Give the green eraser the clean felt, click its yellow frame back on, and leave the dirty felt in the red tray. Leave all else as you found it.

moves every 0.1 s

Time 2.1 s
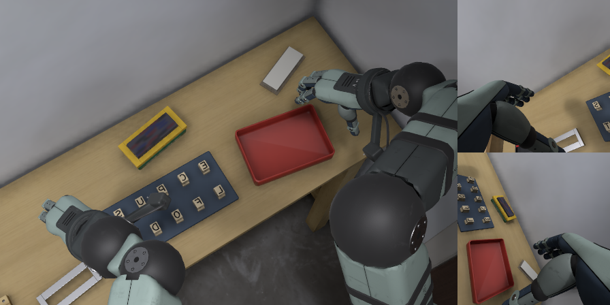C570 R534725348500600499418500558081t513490603i518589604m503590605r489590602e531649286 L443721302500600500582500443081t513510603i518411604m503411605r489410602e469663221

R500499498 L500499498
Le496504503
L501499499e490509504
Le487512506
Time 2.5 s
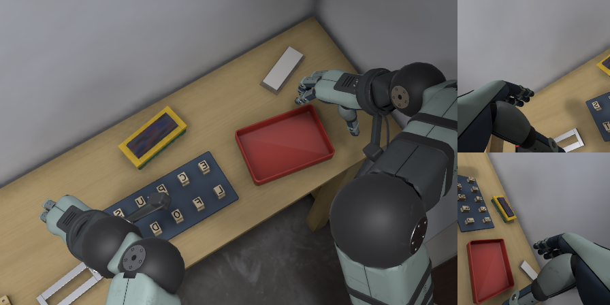C570 R534725348500600499418501558081t513490603i518589604m503590605r489590602e531649285 L443721302500600500582500443081t513510603i518411604m503411605r489410602e467664221

Le487514506
Le487515506
R501499499 L500499498
Le495507503
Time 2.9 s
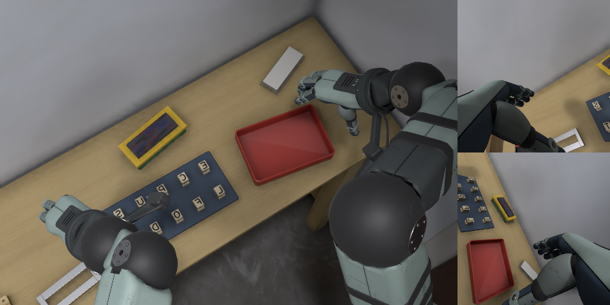C570 R534725348500600499418501558081t513490603i518589604m503590605r489590602e531649286 L443721302500600500582500443081t513510603i518411604m503411605r489410602e462669223

hold
hold
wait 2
R499499498 B500500499
R498499498 B501500497
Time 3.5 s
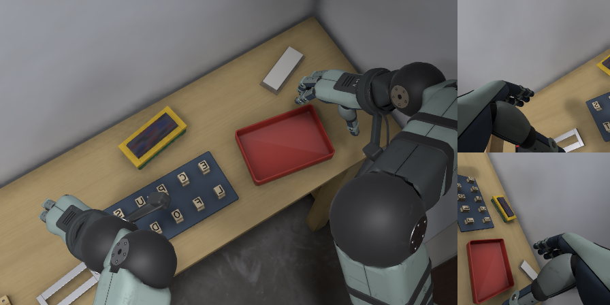C570 R534725348500600499419501558081t513490603i518589604m503590605r489590602e531649286 L443721302500600500582500443081t513510603i518411604m503411605r489410602e461670224

R497499498500499500500 B502500496
R496499498500498500500 B502501494
R495499498 B502501492
R494499496501498500500 B503501490
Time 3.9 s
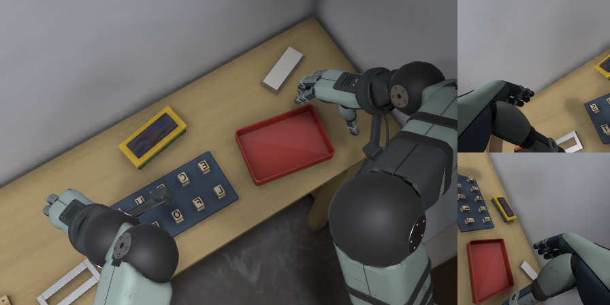C570 R534725348500600499419501558081t513490603i518589604m503590605r489590602e531649286 L444721304500600500581500441081t513510603i518411604m503411605r489410602e461670225

R493499496500498500500 B504501489
R492500497500497500500 B505501487
R490499497500497500500 B505501486
R490499496500497500500 B505501484
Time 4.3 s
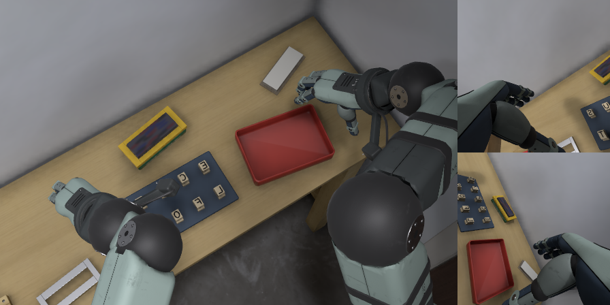C570 R534725348500600499418501558081t513490603i518589604m503590605r489590602e531649286 L446721308500600500579500438081t513510603i518411604m503411605r489410602e460670229

R489499495500497500500 B506501483
R488499495500496500500 B507501482
R487499496500496500500 B507502480
R486499496500496500500 B507502479
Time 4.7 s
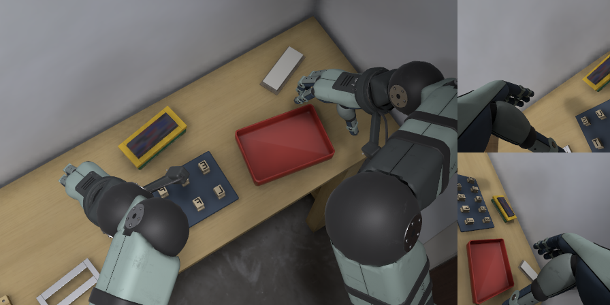C570 R534725348500600499418501558081t513490603i518589604m503590605r489590602e530650286 L449721314500600500575500434081t513510603i518411604m503411605r489410602e458670234

R486499494501495500500 B507502478
R486499494501495500500 B507502478
R485499495500495500500 B508502477
R484499495500495500500 B509502476
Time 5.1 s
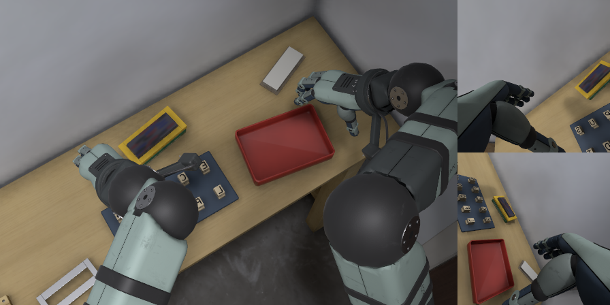C570 R534725347500600499418501557081t513490603i518589604m503590605r489590602e530650286 L453721320500600500571500430081t513510603i518411604m503411605r489410602e457670240

R484499495500495500500 B509501475
R483500495500495501500 B508502475
R484499494500495501500 B508502475
R484499493500495500500 B509502474
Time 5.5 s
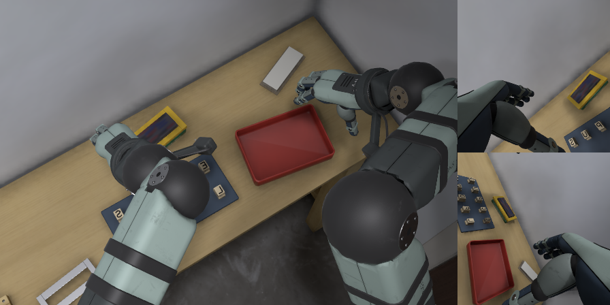C570 R534725348500600499418500557081t513490603i518589604m503590605r489590602e530651286 L458721328500600500565500424081t513510603i518411604m503411605r489410602e457670247

R483498494500495500500 B509502474
R483500496500495500500 B509502475
R483500495500495500500 B508502475
R484499494500495500500e490504498 B508502475
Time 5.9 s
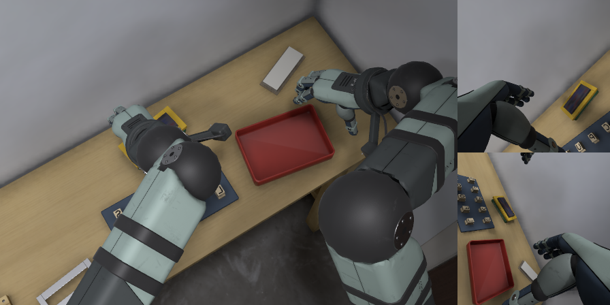C570 R533725348500600499418501557081t513490603i518589604m503590605r489590602e529651287 L464721336500600500560500420081t513510603i518411604m503411605r489410602e456670255

R485499494500495500500 B508502475
R485499494501495500500 B508502476
R484499495500496500500 B508501477
R485499495500496500500 B508501478
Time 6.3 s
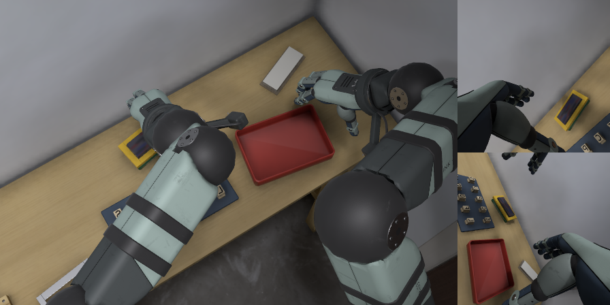C570 R534725348500600499418501558081t513490603i518589604m503590605r489590602e528652287 L470721341500600500554500416081t513510603i518411604m503411605r489410602e457670262

R486499495500496500500 B508502479
R487500495500496500500 B507502479
R486499495500496500500 B506502480
R488499495501496500500 B506501482
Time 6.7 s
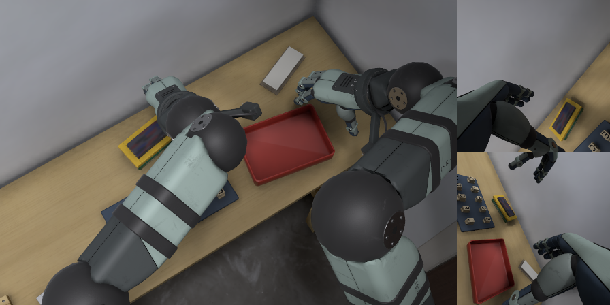C570 R534725348500600499418501558081t513490603i518589604m503590605r489590602e527653287 L475721346500600500549500413081t513510603i518411604m503411605r489410602e457670268

R490499496501496500500 B506501484
R490499497500497500500 B505501485
R491499497500497500500 B505501486
R491499496 B504501487
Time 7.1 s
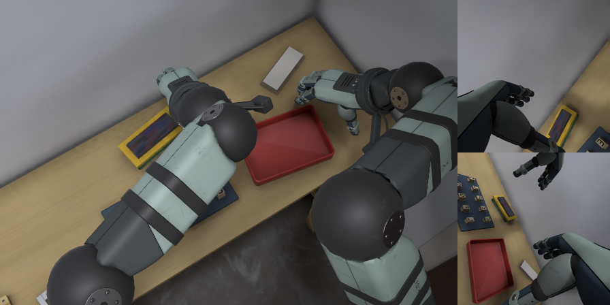C570 R534725348500600500418500558081t513490603i518589604m503590605r489590602e527653288 L479721350500600500545500411081t513510603i518411604m503411605r489410602e458670272

R492499496500498500500 B504501489
R494499497500498500500 B503501491
R495499497500498500500 B503501493
R496499498 B502501495
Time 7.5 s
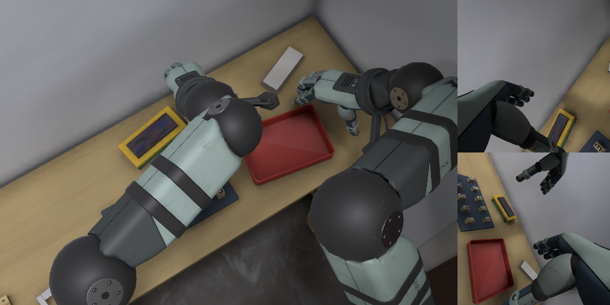C570 R534725348500600499418501558081t513490603i518589604m503590605r489590602e527653288 L482721352500600500543500410081t513510603i518411604m503411605r489410602e459670275

R497499498 B501500496
hold
hold
hold
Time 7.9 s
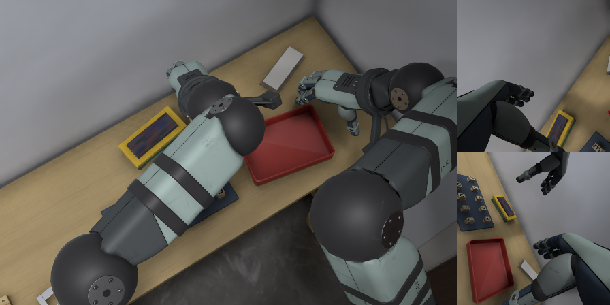C570 R534725348500600499418500558081t513490603i518589604m503590605r489590602e527654288 L482721352500600500542500409081t513510603i518411604m503411605r489410602e459670275

hold
R488503503502494502500t500502501i500498501m500498500r500498500e507498503 L491508499500498500500t500499501i500502501m500502500r500502500
R476507507503486504500t500505501i500495501m500495500r500495500e516496506 L482518500500496500500t500499500i500501500m500501500r500504500e488501501
R464511512505479505500t500508501i500492501m500492500r500492500e523496513 L473529501500493500500t500488503i500506502m500504501r500504500e485500499
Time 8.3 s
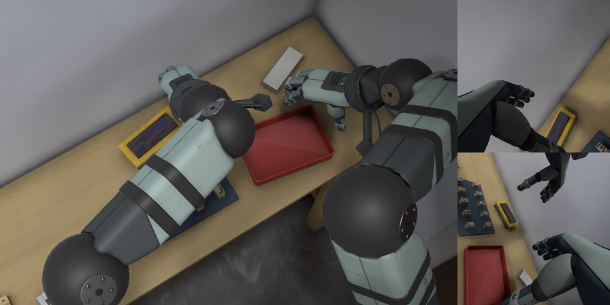C570 R529727349497600501414497550081t513492604i518586605m503587605r490587602e530653289 L479724352499600500545500411081t513509604i518413605m503412605r490412602e457671276

R457513515506475506500t500510500i500491500m500490500r500490500e527500521 L468536501500491500500t500497501i500502501m500503500e486502500
R452515516507473507500t500510500i500490500m500489500r500490500e526507530 L469544501500490499500e485510506
R451516516507472508500t500504500i500498500m500499500r500494500e522515536 L474548500500491499500
R452518516507472508500t501520499i500489500m500494499r500495500e519523542 L481550499500491500500
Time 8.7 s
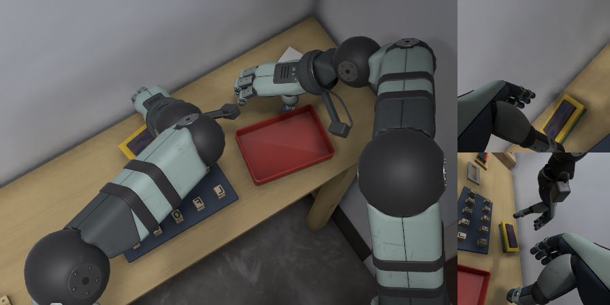C570 R507734357484599507402484509061t513503604i518576606m503577605r490576602e540655300 L466744353500600500557499418078t513506605i518415606m503415605r490414602e451674277

R454520516508472508500t500503500i500498500m500497500r500499500e514531545 L486547498501491500500t500501500
R456525515508471508500t499500500i500498500m500495500r500497500e511540547 L492538499501493500500
R459529514507472508500t499494500r500498500e507551548 L493526500500495500500
R464534512506473508500e505560546 L496513500
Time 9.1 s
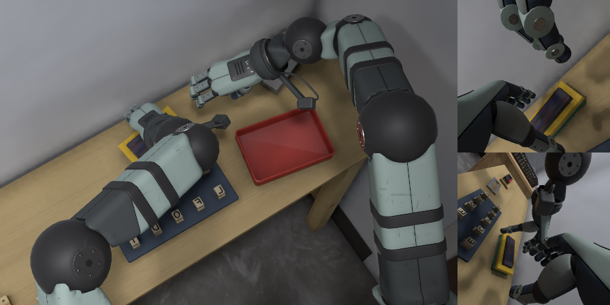C570 R489745364470595507409474467053t512507605i518572606m503572605r490573602e545670318 L462759353500600500565500424079t513506605i518415606m503415605r490414602e449682282

R469536510506474508500t500499500e504568540 L498504499
R477531507506479506500e503563531
R485522505505486504500e503550520
R492510502503493503500
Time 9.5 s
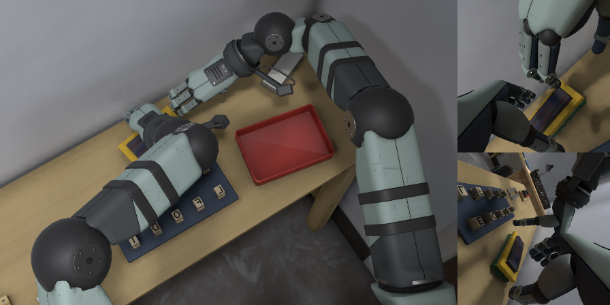C570 R480757367461592504424471442053t512506605i518572606m503572605r490572602e546694331 L462760353500600500565500424079t513506605i518415606m503415605r490414602e449683282

hold
R499499498500500500500
hold
hold
hold
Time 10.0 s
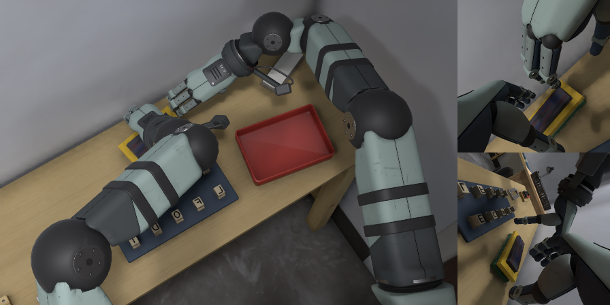C570 R480757367461592504424470442053t512506605i518572606m503572605r490572602e546697332 L462759353500600500565500424079t513506605i518415606m503415605r490414602e449683282

hold
R500499497 L500499498
R500498496
L499499498
L499499498
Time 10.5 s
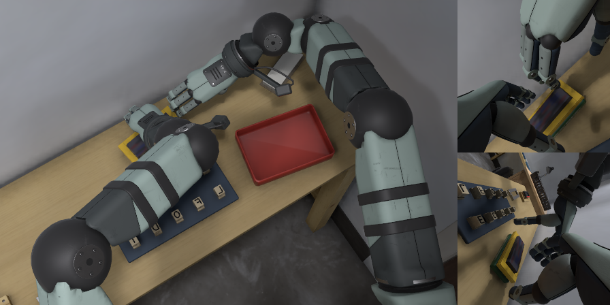C570 R480757367461592504424470442053t512506605i518572606m503572605r490572602e546696331 L462759353500600500565500424079t513506605i518415606m503415605r490414602e449683282

hold
hold
R496504495 L495505504t500497500i500500499m500503500r500503500
R491508493 L490512510501499500500t500496500i500502500m500505500r500505500
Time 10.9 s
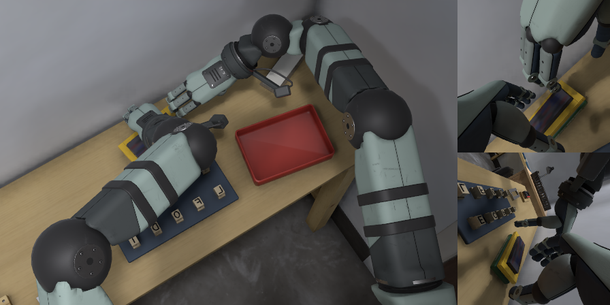C570 R479758366461592504424470442053t512506605i518572606m503572605r490572602e545696331 L461761354500600500565500424075t513504605i518417606m503416605r490416602e449683283

R488511491 L489519511t500496500m500505500r500505500
R488513491 L491521508t500496500i500499499m500505500r500505500
R489513491 L496519503t500496500m500505500r500505500
R490513492 L499515500t500496500i500497498m500505500r500505500
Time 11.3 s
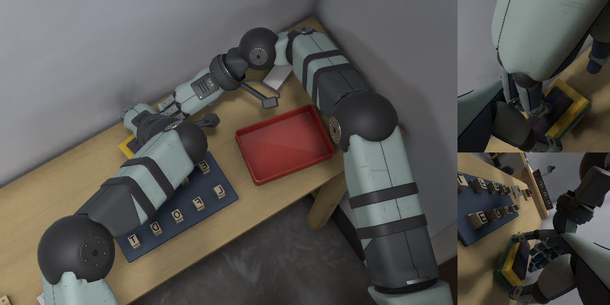C570 R475763364461592504424470442053t512506605i518572606m503572605r490572602e541697331 L458768358500600500565500424066t513500605i517421607m503422605r490422602e449689285

R494513494 L500508499t500497500i500492498m500505500r500505500
R496512496 Lt500502500m500505500r500505500
R498508497 Lm500505500r500505500
R499503497501500500500 Lm500505500r500505500
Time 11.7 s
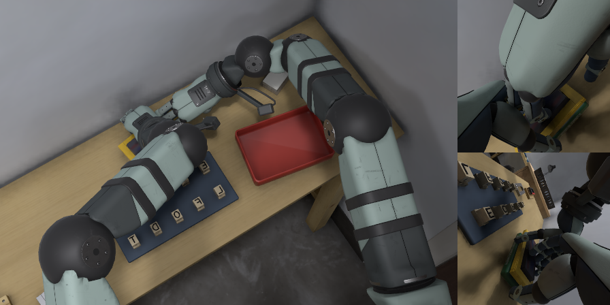C570 R473768363461592504424470442053t512506605i518572606m503571605r490572602e540700331 L458771358500600501565501424067t512500605i517413605m504429605r490429602e449691286

Rm501501500 Lm500505500r500505500
L500499498t500501500m500505500r500505500
L501499496m500505500r500505500
Rm501502500 L502499494m500505500r500505500
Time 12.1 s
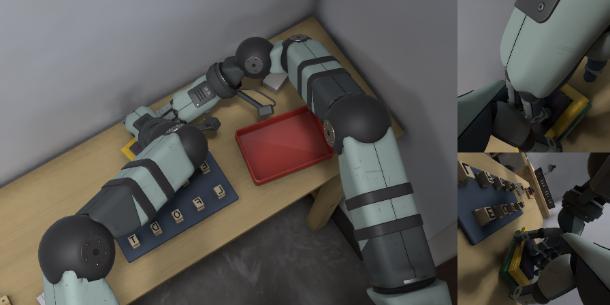C570 R473768363461592504424470442053t512506605i518572606m504572605r490572602e540699331 L459771357500600501565501424065t512501605i517413605m504434605r490435602e449691286

L503499492t501501500m500505500r500505500
Rm500501500 L503499492t501493501i500504501m500502499r500493500
R500502499m499499500 Lt501472499i500514503m500505498r500492500
R500505499 Lt502455493i499524503m500510496
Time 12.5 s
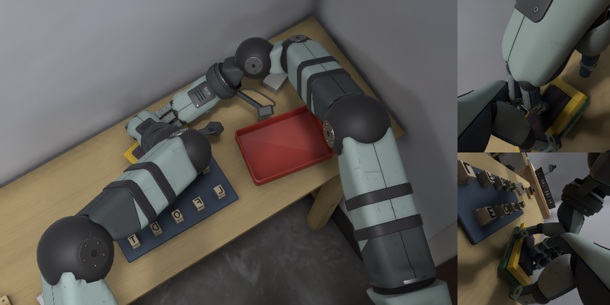C570 R473769363461592504424470442054t512506605i518572606m503573605r490572602e540699331 L460770355500600501565501424055t514494605i517422607m503432606r490430602e449690285

R500508498 Lt502455490i499525502m500516495
R500510498i500499500 Lt501460488i500518499m501526492r500501500
R500513498i501498500 Lt501462489i500518499
R499516498 L500499499t501461489r500502500
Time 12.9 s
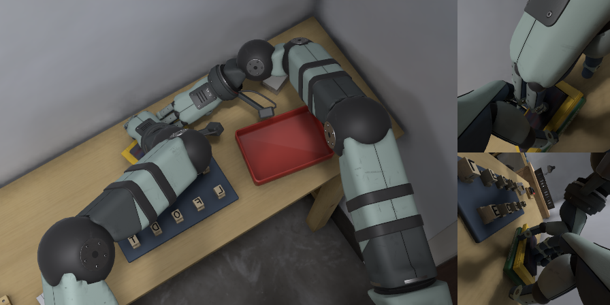C570 R473770363459591504425468442056t512506605i516577605m503572605r490572602e540702332 L460770355500600501565501424050t513491605i517428608m503430606r490430602e449690285

R499515498i502494500 L500496499r500507499
Ri502492501 L501494499
Ri503491501 L501491500
Ri503490501m501499501 L500492499
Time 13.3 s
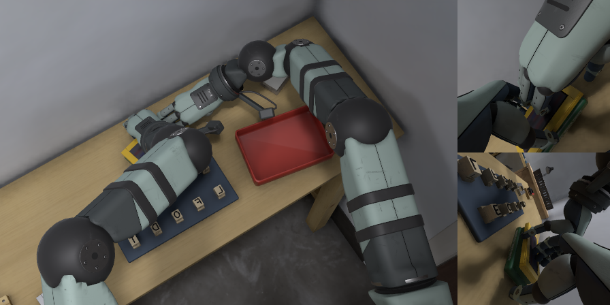C570 R473770363457590504425467442056t512506605i516578604m503573604r490572602e541703332 L460768355500600501565501424050t514492606i517428608m503430606r489431602e449689285

Ri503489501 L500492499
R499512498i503487501 L500492499
R499504498 L499494500t499460488i500516499r500504500
R500495498i503486501 L499495500
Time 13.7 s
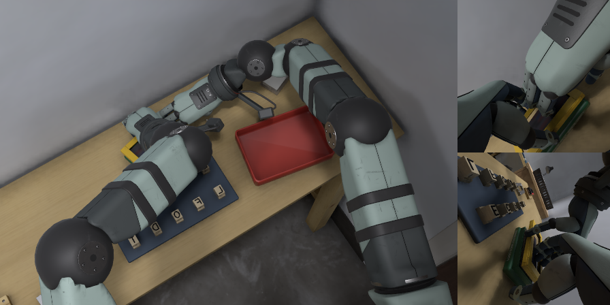C570 R473770363458591504425468442055t512506605i517575605m504572605r490572602e540703332 L460766355500600500565500424050t514492605i517429608m503431606r489432602e449687284

R501483499i503486501m500500501 L499494500r500502500
R504472501i502489500 L500492498
R508468504i500501500 L500493497
R512473507i499508500m500500499 L500494498r501504500
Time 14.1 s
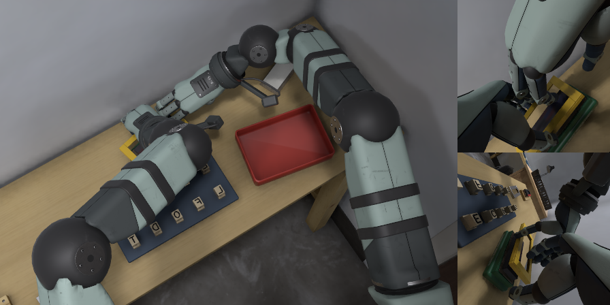C570 R475760364460592504424470442049t512506605i519565606m504572606r490572602e542696331 L460763355500600501565500424050t512493605i517430608m503431606r489431602e449686284

R509484506
Ri499505500
hold
hold
